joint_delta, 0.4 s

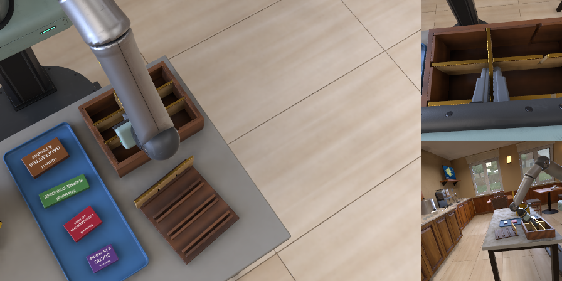R joints -29 55 -14 93 22 77 1, 417 178 53, -67 -1 -74, -2 100 0, 4. Torso joints 536. Camera 901 31 1148, -28 23 -93, 54 84 5

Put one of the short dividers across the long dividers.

R501502501499500500500523
